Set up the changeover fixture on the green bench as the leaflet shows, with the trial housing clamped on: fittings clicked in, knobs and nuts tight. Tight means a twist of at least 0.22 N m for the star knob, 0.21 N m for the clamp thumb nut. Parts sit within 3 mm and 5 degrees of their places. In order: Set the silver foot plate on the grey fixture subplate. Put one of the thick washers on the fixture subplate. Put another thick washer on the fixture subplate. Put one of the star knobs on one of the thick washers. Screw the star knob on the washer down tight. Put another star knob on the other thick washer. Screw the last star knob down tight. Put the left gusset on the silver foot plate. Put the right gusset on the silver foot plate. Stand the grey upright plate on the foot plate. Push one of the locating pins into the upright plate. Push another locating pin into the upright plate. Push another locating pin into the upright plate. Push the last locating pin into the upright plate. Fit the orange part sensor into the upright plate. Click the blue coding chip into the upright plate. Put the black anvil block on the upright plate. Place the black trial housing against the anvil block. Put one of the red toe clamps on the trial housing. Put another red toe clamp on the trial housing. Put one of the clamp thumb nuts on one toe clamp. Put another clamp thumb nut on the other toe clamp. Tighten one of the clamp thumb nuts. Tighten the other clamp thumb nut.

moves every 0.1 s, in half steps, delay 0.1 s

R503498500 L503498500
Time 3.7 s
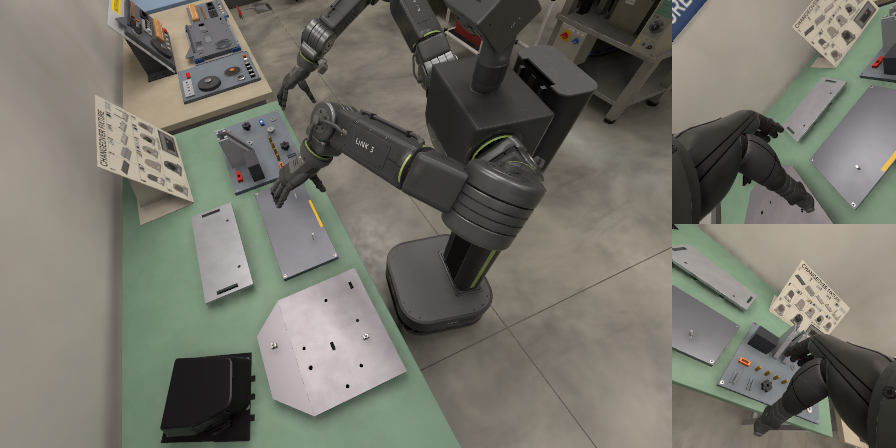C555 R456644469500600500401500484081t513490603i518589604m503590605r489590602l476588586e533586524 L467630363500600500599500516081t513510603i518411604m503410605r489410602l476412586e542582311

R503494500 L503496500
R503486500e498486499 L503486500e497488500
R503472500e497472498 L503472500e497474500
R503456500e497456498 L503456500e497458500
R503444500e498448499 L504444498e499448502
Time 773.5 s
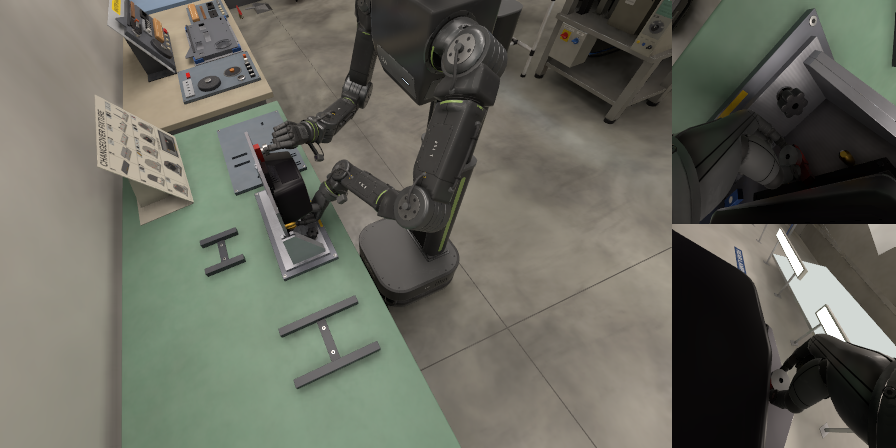C555 R443630402407500462526429435015t512521604i513557605m506538552r492534548l482534543e503661503 L450684385407493463505400508014t513479604i513443605m506462553r492465548l482466544e533637352

Rt503509498i501490497r500501500l500501500 L503498502
Rt503507499i500492498r499501500
Rt503506498i500493498m500500501
Rt503509498i501491498
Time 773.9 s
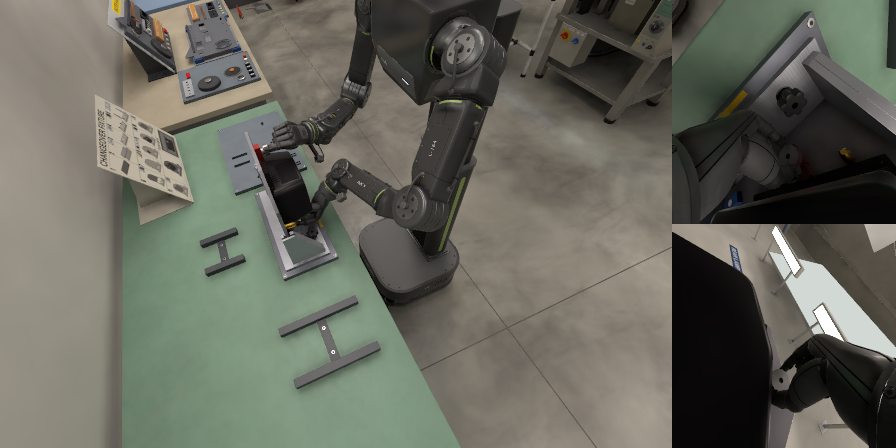C555 R444630402407500462526428436015t512520605i513557605m506538552r491535547l482535543e502661503 L450684385408493462504401509014t514479604i513443605m506462553r492465548l482466544e532637353

R503498502498500499500t503510498i501490498 Lt500481494i503518494r500499499l500499499
Rt501504499i500495499 Lt500491498i501508498
R505498503500500500500t500499500i500501500m500500499 L505498503t500501500i499500500r500501500l500500501
R505500503515500506500e510502500 L505498503515502506500t500501500i500499500r500501501l500501501
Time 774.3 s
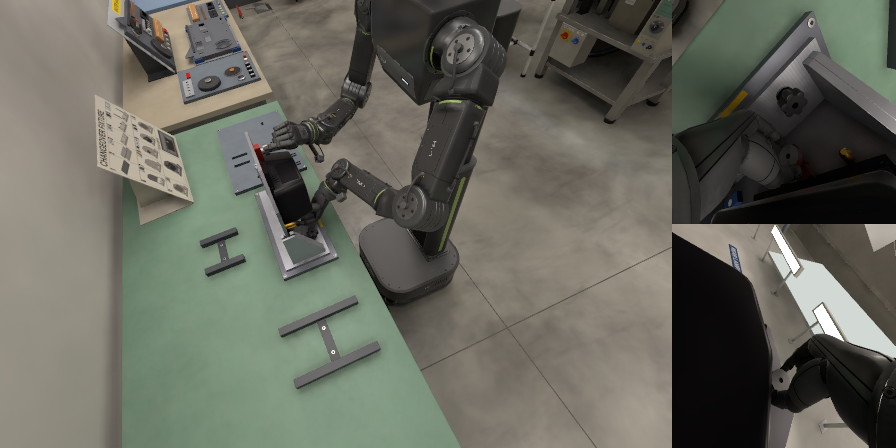C555 R444630402407500462526428436016t513520604i512558605m506538553r491536547l482535543e502661503 L450684385408493462504401509014t514479604i513442605m506462553r492465547l482465543e533638353

R505498503536502515500t500498500i500502500e491496513 L503500502536504515500t500502500i500499500
R505494503553500523500t500498500i500502500e430476536 L503498502554504524500t500502500i500498500
R504494501568498529500t500496500i500503500 L503498502568506529500t500502500i500498500
R503498500588498535500 L502498501588508535500i500498500
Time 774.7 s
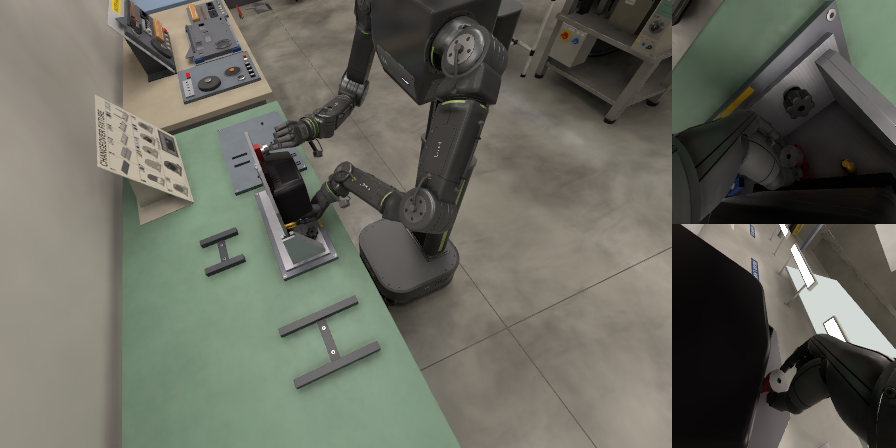C555 R444629402407499463531444423020t513517604i512561606m506538552r491536547l482535543e500660505 L451684385408492462513402489019t514482604i513440605m506462553r492466548l482466544e536637350

R499504502606500541500 L500498500603510541500t500502500i500499500m500501503r500500502l500500501
R499508504615500545500 L502498501610512546500t499501500m500500505r500502502
R501508506610500542500 L504498501605512542500m500500505r500501505l501501504
R501504506580500530500t500501500m500499504r500500501l501498502 L508504499572510529500m500500505
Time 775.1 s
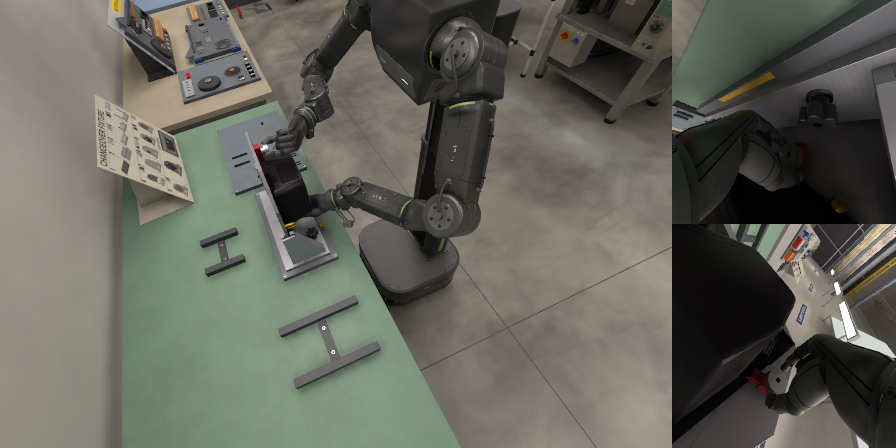C555 R444629401407499463537502407023t512515604i512563606m506538552r491536547l482535543e470643512 L450683385408492461533429437021t513484604i513438605m506463557r492467550l481466545e548638347

R499500504546500515500m500498506r500499505l500499502 L508506499540506513500i500499500m500501504
Rm500499507l500499504 L504504501514504505500m500501504r500500502l500500502
Rm500500505r500499503
Rm500500504r500500502l501498503
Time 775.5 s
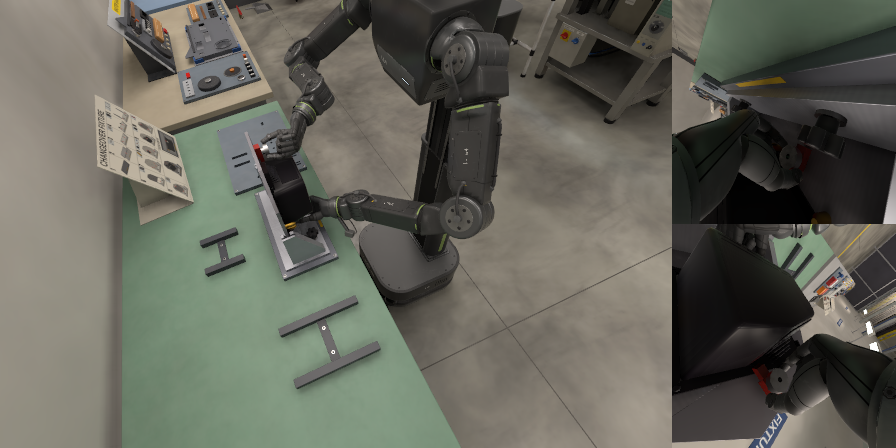C555 R444630402407499463535531412021t513516604i512563606m506536559r491535552l481534546e459631509 L451684385408493462536450421021t513484604i513438605m506464562r492467554l482467548e558643351

Rt500502500i500496500r500499504l501499504 Lt500497500i500502500r500499501l500500501
Rt500505500i500494500 Lt500495500i500504500
hold
Rt500504500i500498499 Lt500501500i500504500
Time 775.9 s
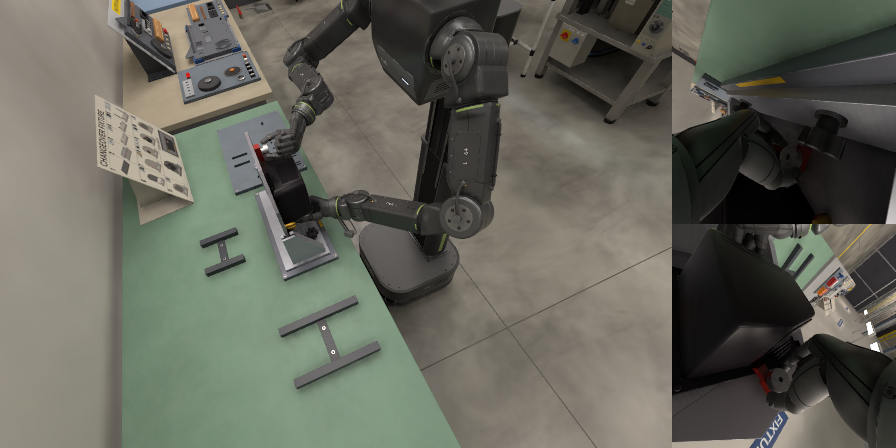C555 R444630402407500463535531412017t513519604i512560606m506536562r491533555l482533550e459631509 L451684385408493463536450421017t513481604i513440605m506464562r492466555l482467550e558643351

Rt500503499i501493498l500500499 Lt500495499i500504499m500500499
Rt501512497i502485496m500500498r500500498l500500498 Lt501487497i502511497m500500498r500500498l500500498
Rt502519494i504478493m500500497 Lt502479494i503519494m500500497
Rt502520494i504477493r500500497l501500498 Lt502479494r500500497l501500498
R503500502494500498500t502520494m500500497l501501498 L502498501494498498500t502478493i502520493m500500497l501499498
R503500502464500485500i502478492m500500497r500500498 L500498503466496488500r500500498e462476478
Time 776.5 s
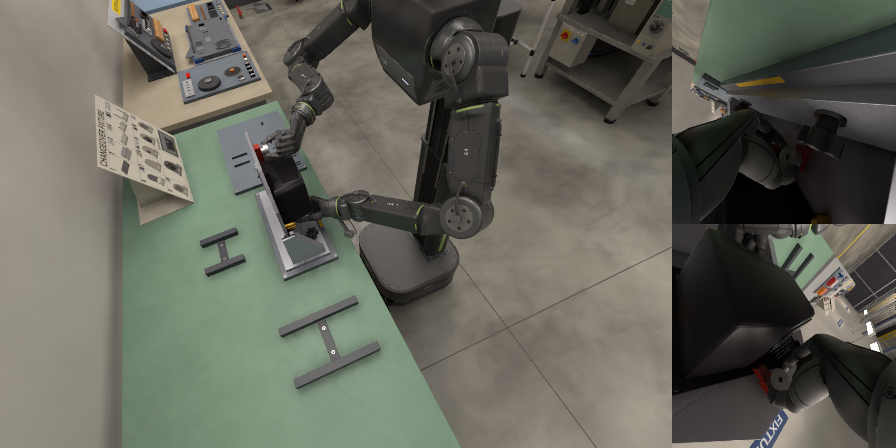C555 R444630402407500463536531412013t513521604i514557605m506536559r491533554l482533548e459631509 L451684385408493463536450421013t513479604i513443605m506464560r492466553l482467548e558643351

R502498501429500472500r500500498l500500498 L500498503433494474500m500500497r500500498l500500498
R500496503402500462500t502518495i502482494m500500497r500500498l500500498 L500498503403492461500r500500498l500500498
R502496504388498457500t501514496i502487496r500500498e670636498 L502500501389492453500
R505498506397498461500t500511498i501491498m500500498r500500498l500501498 L503500502396492453500t499479493m500500497r499500498l500500498
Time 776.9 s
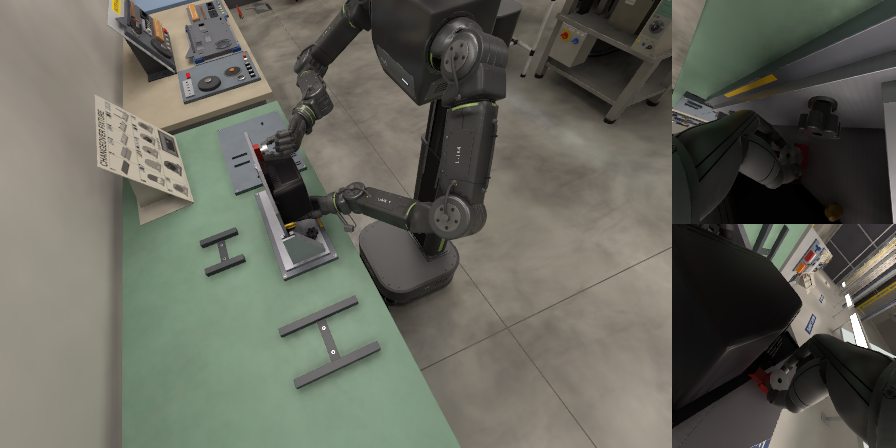C555 R443629401407501463537497407014t513520604i512556605m506536556r491533551l482533546e468641512 L450684385408491462532426441013t515479604i512443604m506464557r492466551l482466545e550638347

R505502506414500469500t499509498i501493498m500501498r500501498e704606444 L504500501411494459500
R504506505431502473500t499514497i502490498r500501498l500501498e666570439 L503500502426494467500
R502510501441502476500t500516496i502491497e586532458 L502500501435494474500t499479493m500499499r500499499l500499499
R503508500458500483500t502517495i502487496r500501499l500501499 L502498501456494483500
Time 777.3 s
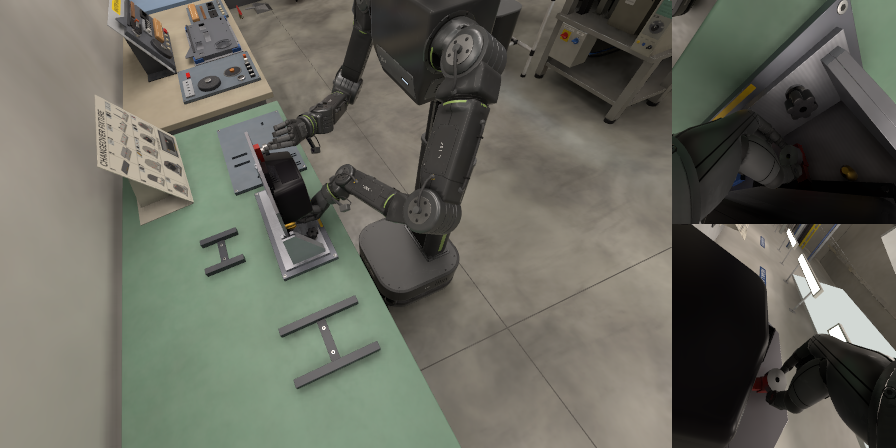C555 R444629402407500462531443424015t512519604i513555605m506537553r491534549l482534544e498660506 L451684385407492463512401490013t514479604i512443604m506464554r491466549l482466544e537637349

Rt504511497i502489497 L500498503475496490500t500484496i503515496
Rt503503500i500495499 L502498504t500494499i501505499r500501500l500501500
R504500501500500500500t502498501i500499500r500499501l500499501 L503498502502500501500t500501500i500499500m500501500
R504502501521500508500t502497501i500499500e513504499 L504498501523502509500t500501500
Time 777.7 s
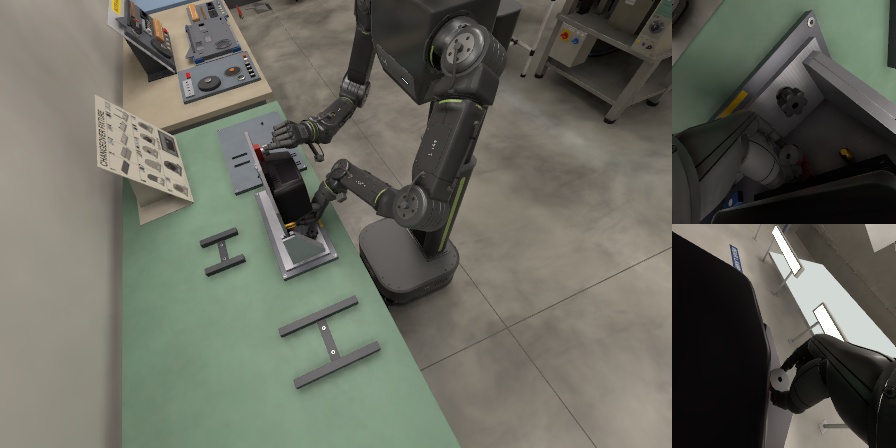C555 R444630402407500462526428436014t509521604i513558605m506537553r492535548l481535543e501661504 L450684385408493463504401509014t515479604i513443605m506463553r492466548l482466543e533637352

R503498502543500518500t502497500i500501500e474492519 L504498501543502518500t500502500i500499500
R504494501559500524500t501497500i501501500e408466543 L503498502560504526500t500502500i500498500
R504494501576500532500t501496500i501502500 L500500503577506533500i500498500
R502500501595500538500t501498500 L500500503595508538500
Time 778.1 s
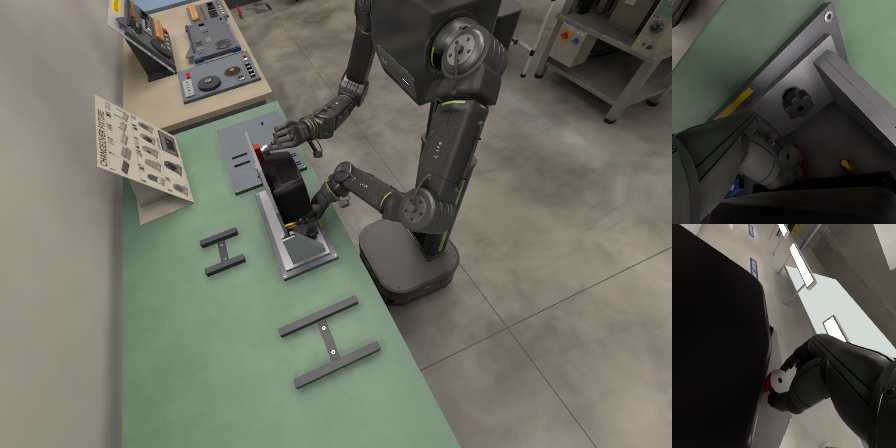C555 R444629402407500463531443424019t511517604i512559606m506537553r492534549l481534544e498659506 L451684385408492462512401490017t514482605i512440605m506464553r492467548l482467543e537637350

R499506504612500543500 L500498503606510544500t500502500m500500502r500500501l501500501
R499508504616500543500t500501500m500500501 L503496502610512546500t499502500m500500505r500500502l501500503
R501506506601498537500i500501500m500499504r500500502l501499502 L506500499593512539500t499501500m500500506r500499504l501501503
R499502504567498523500t501501500m500499506r500501504l501498503 L508504499560510523500i500499501m499500505r500500503l500501504
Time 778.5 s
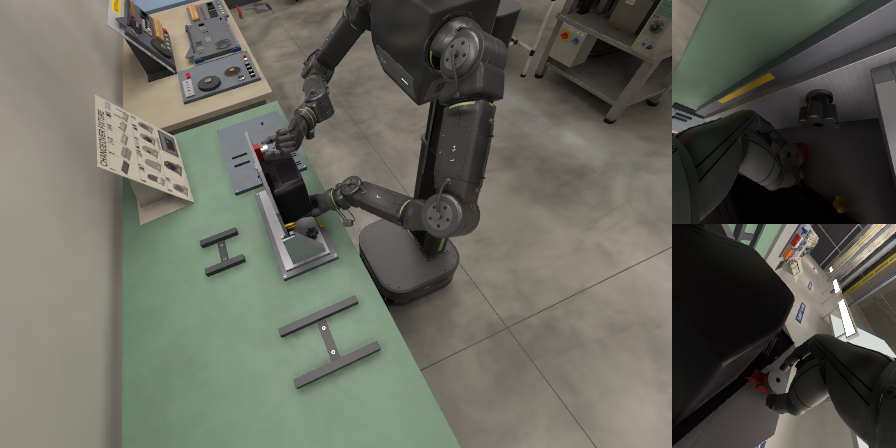C555 R444629402407499463537500407022t511515604i513562606m506537553r492534549l481534544e468641512 L450683386408492461533428439020t514484605i512439605m506464555r492467549l482467544e550639347

Rm500499506l501499504 Lt499500500m499500504r500501503
Rm499500505r500500503l500500503 Lr500500502l500500502
Rr500499503l500500502 Lr500500502l500500502
R502500501500500500500 Lm500499501
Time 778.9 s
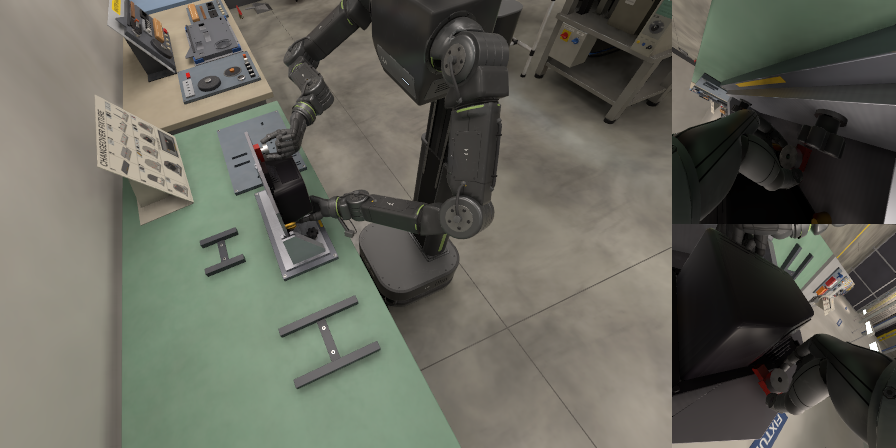C555 R444630402407500462536530412021t512516604i513562606m506536560r492534553l482533548e459631509 L451684385408493462536450421021t513484605i512437606m505464561r492467553l482468548e558643351

Rt500505500i499494499m500500501r500500502l500500502 Lt500495500i500506500r500500502
hold
R502498501i500495500 Lt500495500m500500501
Rt501503499i501496499 Lt500496499i501505498
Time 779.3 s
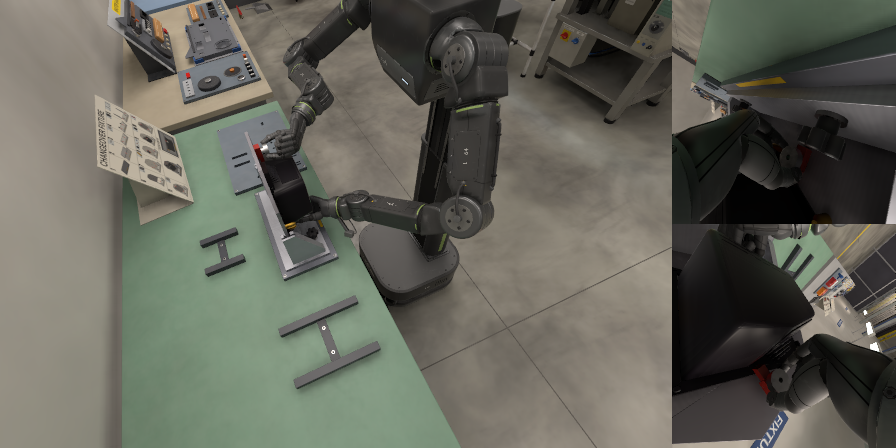C555 R444630402407500462536531412016t512519605i512559605m505536562r492534555l482533550e459631509 L451684385408493463536450421017t513481605i512441606m505463562r492467555l482468550e558643351

Rt501512497i502488497m500501498r500500498l501500498 Lt501488497i502513496m500500498r500499498l500499499
Rt502520494i503481493m500500497 Lt502480494i503520493m500500497r500500497l501500498
R503498502483500493500t502521494i503479493r500500497 L499498502485498494500t502479493i503521493l501499498e478486487
R503498502451500480500t502521494i503479493m500500497l501500498e544550521 L499496502451496482500t502478493i503521492m500500497r500500498l501499498
R503498502418500467500r500500498 L500498503420492468500r500500498l501500498
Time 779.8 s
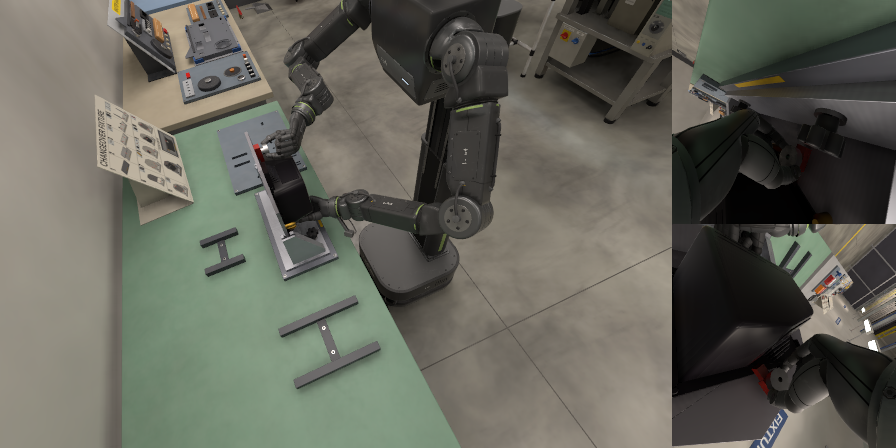C555 R444630402407500462536526410014t513520604i513557605m505536559r492534553l483533548e459631509 L450684385408492462536446424013t513479604i513443605m505463559r492467553l483467548e557643350

R503496502394500459500t502522493m500500497r500500498l500500498 L502500501395492458500m500500497r500500498l500500498
R503498502390500458500r500500498l500500498 L504502501389492453500t499479494r500500498l500500498
R505500503402500465500e707626458 L504500501399492455500
R504506505419500469500i501483494m500500498r500500498l500500498e696592438 L504500501415492461500t498479493i503520493m500500498r500500498l500500498
